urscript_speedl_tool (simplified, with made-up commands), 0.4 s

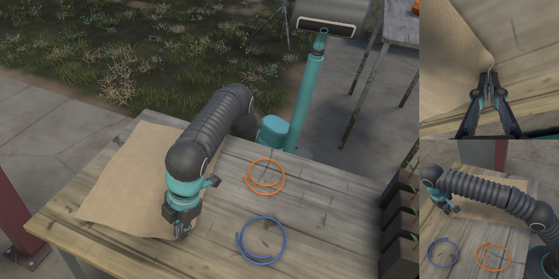R -47 646 383, -7 100 -5, 71 1 -71, 2. Camera 662, 2 67 74, 100 -3 0

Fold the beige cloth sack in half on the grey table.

speedl(in_tool([0.005, -0.026, -0.035, -0.01, -0.02, 0.00]), a=5)
rq_move(254)
